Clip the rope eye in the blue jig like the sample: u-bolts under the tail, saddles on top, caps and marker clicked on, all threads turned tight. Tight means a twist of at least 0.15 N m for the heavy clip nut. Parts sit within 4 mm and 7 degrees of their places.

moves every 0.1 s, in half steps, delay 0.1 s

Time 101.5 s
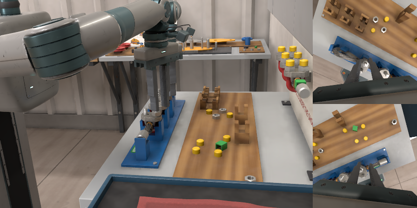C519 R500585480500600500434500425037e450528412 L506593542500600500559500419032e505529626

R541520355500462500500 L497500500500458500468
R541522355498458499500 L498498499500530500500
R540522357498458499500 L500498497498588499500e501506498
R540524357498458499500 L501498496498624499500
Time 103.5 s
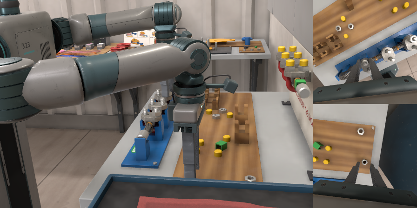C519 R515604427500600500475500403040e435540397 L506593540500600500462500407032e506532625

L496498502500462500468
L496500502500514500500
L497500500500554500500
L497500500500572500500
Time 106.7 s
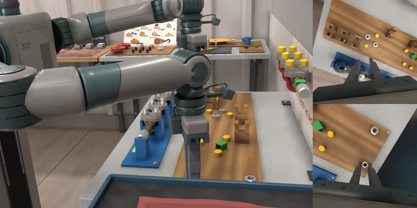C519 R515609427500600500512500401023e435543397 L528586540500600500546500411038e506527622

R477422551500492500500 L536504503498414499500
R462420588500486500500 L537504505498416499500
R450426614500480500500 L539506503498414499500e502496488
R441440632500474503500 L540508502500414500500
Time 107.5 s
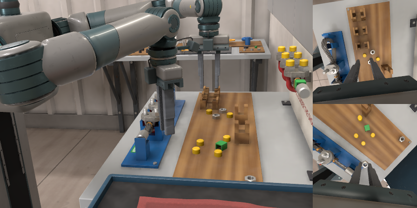C519 R500589462501600499536499407023e441532403 L542589540500600500600500494038e506526618

R436460641502470501500e554472557 L543528501498416499500
R440460637502472501500e558472565 L543542501500424500500
R444466625502478501500e553472564 L540554502500438500500
R455482600502484501500 L530558501501460498500
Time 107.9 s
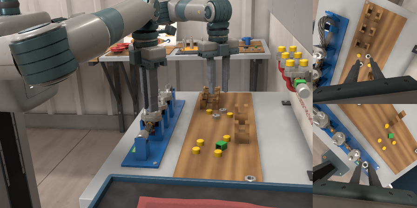C519 R491583483501600499550499413023e447528410 L549595541499600500594501535038e507528615

R466500570 L520554501500480497500
R480510540502496501500 L507540501
R489512517502498501500 L501524498
R496508505 L497510500
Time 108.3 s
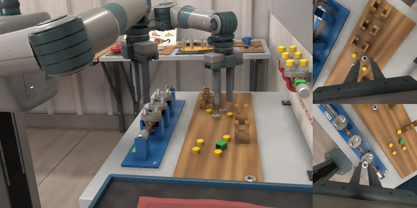C519 R486583495500600500554500416023e454526418 L553604541500600500588500547038e508534614

L497502500
hold
R497498500
hold
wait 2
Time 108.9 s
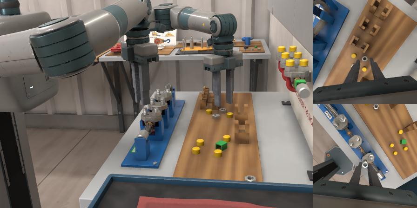C519 R486583495500600500555500416023e454527418 L552605541500600500588500547038e508534614

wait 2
L498504499500492500500
L500510500500482500500
L500522500500474500500
L500528500500474500500
L500530500500482500500
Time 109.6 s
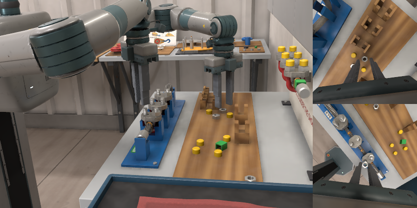C519 R486583495500600500555500416023e454527418 L553607541500600500583500556038e508536613

L497524500
L497516500
L497506500500498500462
hold
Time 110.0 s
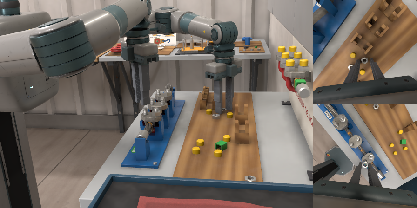C519 R486583495500600500555500416023e454527418 L553611541500600500580500560038e508538613

hold
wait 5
L497494500
L497480500
L496460502
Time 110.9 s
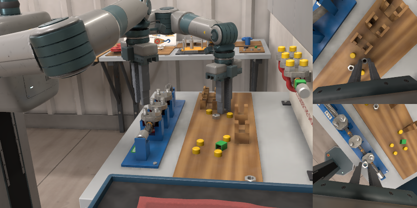C519 R486583495500600500555500416023e454527418 L553611541500600500579500561023e508537613

L490426510498502499500
L476400519500508500500
L457386537500534500500
L437392549502560501500
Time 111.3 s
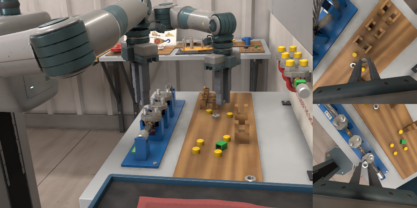C519 R486584495500600500555500416023e454527417 L551599543501600500581500559023e507530618

L421414552502580501500
L415438547502588501500
L411460536502592501500e481484554
L410472525502592501500e483490546
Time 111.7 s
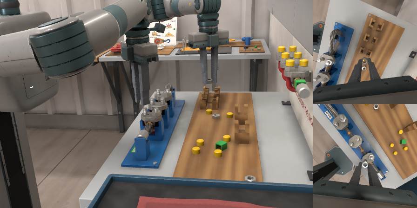C519 R486583495500600500555500416023e454527417 L538585551501600500599499517023e503524630

L406482511500592503500e488496534
L402486500500592503500e492500522
L396490488502592501500e498500506
L391492475502592501500e503498490
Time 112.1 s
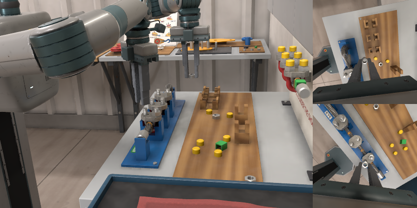C519 R486583495500600500555500416023e454527417 L525582553501600500595499470023e501523635

L384492459502586501500
L382494448500576503500
L399504446500556503500
L425514456500536503500
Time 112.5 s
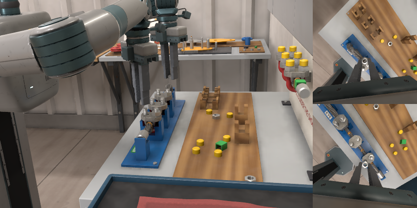C519 R486583495500600500555500416023e454527418 L504580546501600500564499423023e503522630

L457518473499518502500
L480514489
L493508496500502500500
hold
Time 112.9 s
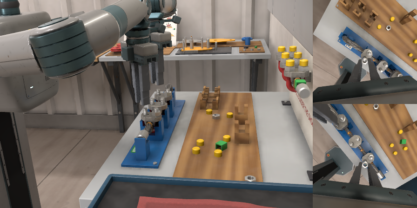C519 R486584495500600500555500416023e454527418 L496583542500600500555500416023e504524626

hold
hold
hold
hold
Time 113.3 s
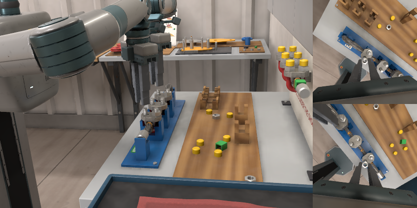C519 R486583495500600500555500416023e454527418 L496584542500600500555500416023e504523626

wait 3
R500506500 L497508500
R501516498 L496516499
R500524500 L496524499
R498526499 L497524497
R497524500 L497524500
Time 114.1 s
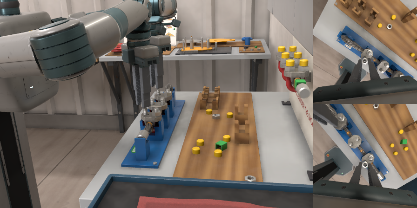C519 R486586495500600500555500416023e454529417 L496587542500600500555500416023e505526626

R498522499 L497524500
R498516499
R498508499500508500500 L500508500500508500500
R497502500498546499500 L497502500500544500500
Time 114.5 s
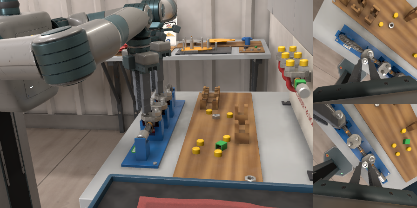C519 R486590495500600500555500416023e454531417 L496590542500600500555500416023e505528626

R497502503498588499500 L497502503500588500500e500510503
R497502503500620500500e501482506 L496502505500620500500
R499502504500632500500 L498502506500634500500
R501502506500636500500 L499502504500638500500
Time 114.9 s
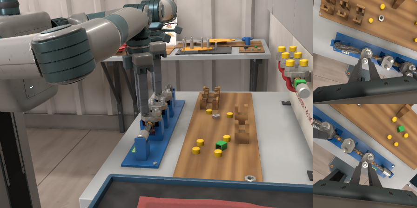C519 R486590496500600500518500402023e454530417 L496590542500600500518500402023e505529626

R502502504500638500500 L501502506500638500500
R502502504500638500500 L502502504500638500500e501518506
R503502503500632500500 L502502504500630500500
R502502501499594502500 L502502501500592500500
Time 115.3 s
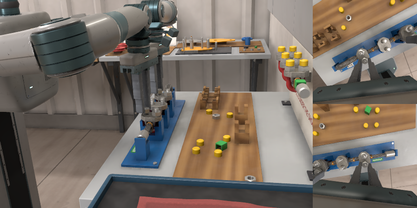C519 R486590497500600500433500425023e454526418 L496590544500600500433500426023e505532627

L502502501500550500500
hold
hold
hold
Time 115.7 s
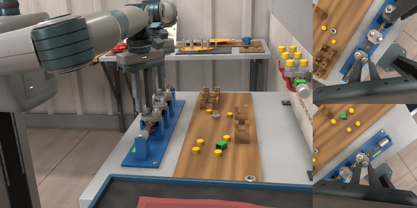C519 R486590497500600500414500449023e455525419 L496590544501600500414500450023e505533627

hold
R498502496499454502510e502502501 L497502497500454500510
R497502495499408502509 L495502496500406500509
R495502493499372502500 L495500493499372502500
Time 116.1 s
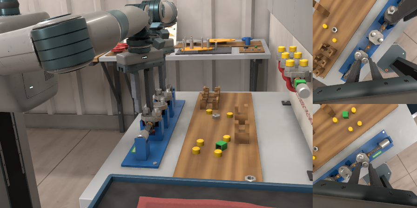C519 R486590497500600500427500432033e454525418 L496591544501600500427500432032e505533627

R492498494500362500500 L494496495499362502500e499486494
R492498494500360500500 L494496495499360502500e498480496
R495496493500360500500 L495498493500358500500
R498498493500360500500e500518497 L498498493500358500500
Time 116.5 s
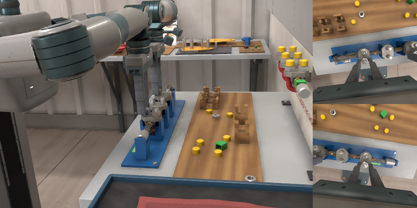C519 R486590496500600500500500400032e454529417 L496591543500600500500500400032e505529626

R502498494500366500500 L501498493500366500500
R501498496500406500500 L500498497500406500500
R498500499500458500468 L498498499500458500468
R496498502500530500500 L497498503500530500500
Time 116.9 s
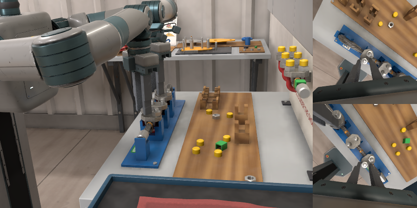C519 R486590495500600500557500418026e454531417 L496591542500600500557500418032e505527626

R497500503498588499500 L496498505500588500500
R496500505498624499500e501482506 L498498506500624500500e502514507
R498500506500638500500 L498498506500638500500
R499500507500640500500 L501498506500640500500
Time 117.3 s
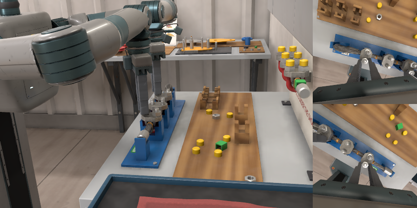C519 R486590496500600500500500400026e454529417 L496591543500600500501500400026e505530626

R501500506500642500500e502482507 L501498506500642500500
R502500504499640502500 L502498504500642500500
R502500504500634500500 L502500504500634500500e501516506
R502500501499594502500 L503498503500594500500
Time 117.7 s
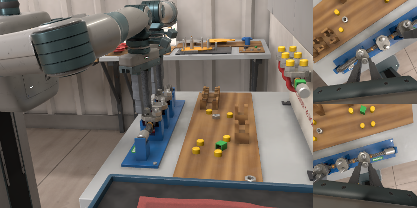C519 R486590497500600500427500432026e454526418 L496591544500600500426500432026e505533627

R500500500500542500510 L500498500500542500510
R497498497499470502505 L498498499500470500506
R495498496500412500500e500508497 L494500498500412500500
R494498495500376500500 L493500496498376499500
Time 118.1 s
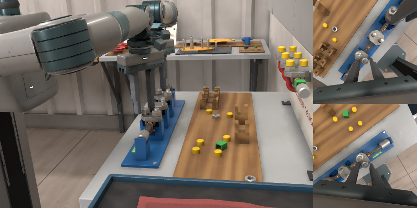C519 R486591497500600500427500432036e455526418 L496591543500600500427500432032e505533627

R492498494500364500500 L494498495498362499500
R495500493500360500500 L495498493499360502500e498482499
R498498493500360500500 L498498493499360502500
R498500493500360500500e501520498 L498498493499360502500
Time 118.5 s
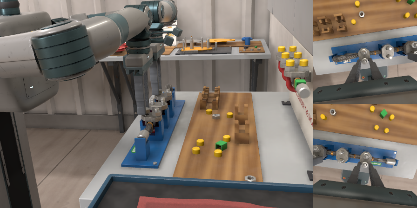C519 R486591496500600500500500400031e454529417 L496591543500600500500500400032e505530626

R499498494500366500500 L499498494500366500500
R500498497500406500500 L498498496500404500500
R498498499498458499468 L498498499500458500468
R497498500498530499500 L497498500500530500500
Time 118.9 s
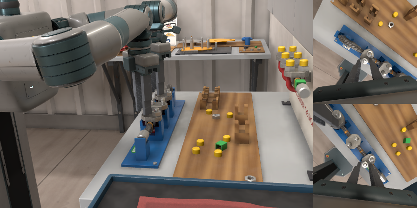C519 R486591495499600500557500418024e454531417 L496591542500600500557500418027e505527626

R497498503498588499500 L496498505500588500500
R496498505500624500500e500484503 L498498506498624499500e500520503
R498498506500638500500 L498498506500638500500
R499498507500640500500 L501498506500640500500e501516506
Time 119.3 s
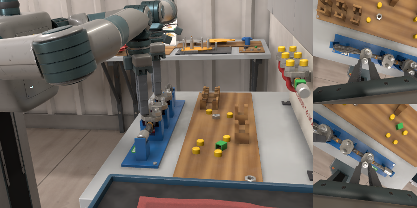C519 R486591496500600500501500400023e454529418 L496591543500600500501500400023e505530626

R501498506500642500500 L501498506500642500500
R502498504498642499500e502480507 L503498505500640500500
R502498504498634499500 L502498504500634500500
R502498501498594499500 L503498503500594500500
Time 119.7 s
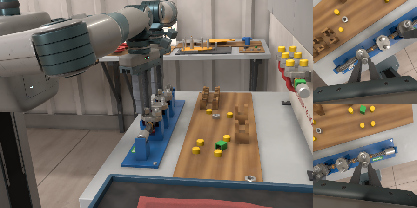C519 R486591497500600500426500432023e455526418 L496591544500600500427500432023e505533627

R500498500500542500510 L500498500500542500510
R497498497500470500509 L498498499500470500509
R494498495500412500500e501510498 L494498498499412502500e497490500
R494500495498376499500e501516498 L494500495499376502500
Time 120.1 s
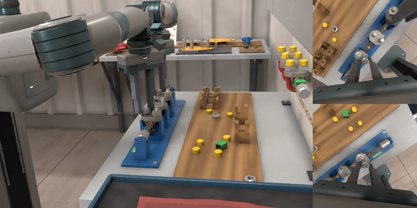C519 R486591497500600500427500432032e454526418 L496591543500600500427500432032e505533627

R494498495498362499500e501516498 L494498495500362500500
R495498493500360500500e501522498 L495498493500360500500
R498498493500360500500e501522498 L495498493500360500500
R499500492499360502500 L498498493498360499500
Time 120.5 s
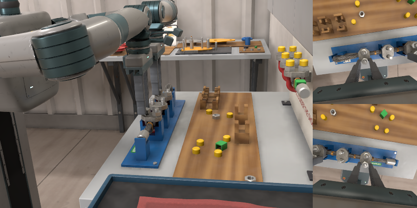C519 R486591496500600500500500400032e454529417 L496591543500600500501500400032e505530626

R499498494500366500500 L499498494498366499500
R500498497500406500500 L500498497500406500500
R498498499500458500468 L498498499500458500468
R497498500498530499500e500492503 L497498500500530500500e500500503
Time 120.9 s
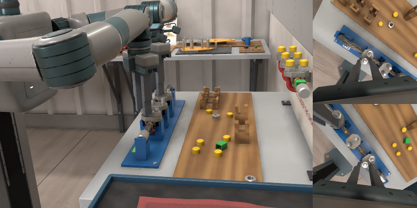C519 R486591495500600500557500418026e454532417 L496591542500600500557500418026e505528626

R497498503498588499500 L497498503500588500500
R496498505498624499500 L496498505500624500500
R498498506500638500500e502482507 L498498506500638500500
R499498507500640500500 L499498507500640500500
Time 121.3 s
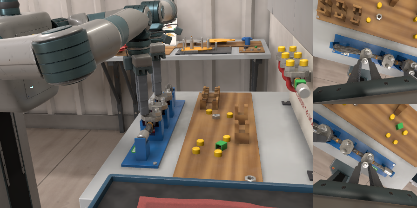C519 R486591496500600500500500400026e454530418 L496591543500600500500500400026e505530626

R501498506500640500500 L501498506500640500500e501518506
R502498504498640499500 L501498506500640500500
R502500504498634499500 L502498504500634500500
R502498501497596500500e504486508 L502498504500594500500
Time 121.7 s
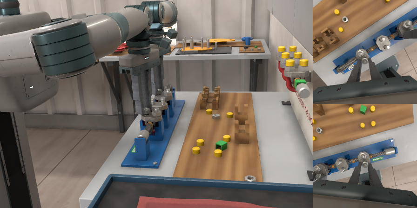C519 R486591497500600500427500432026e455527418 L496591544500600500427500432026e505533627

L500498503500550500500
R498498499
R498498499500504500500
hold
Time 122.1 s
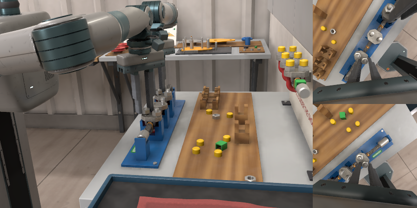C519 R486591497500600500413500450026e455525419 L496591544500600500413500450026e505534627

hold
R495498496500452500510 L496498499500452500510e500494500
R494498495500406500506 L495498496499406502505
R495498493500370500500e499520494 L494498495499370502500
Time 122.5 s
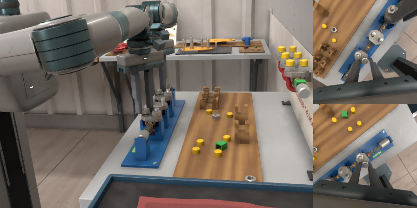C519 R486591497500600500426500432026e454526418 L496591544500600500427500432031e505533627

R495498493499360502500e501518496 L495498493500362500500
R496498492500358500500e500516497 L495498493500360500500
R496500492500358500500 L498498493500360500500e499480494
R498500493500360500500 L498500493500358500500
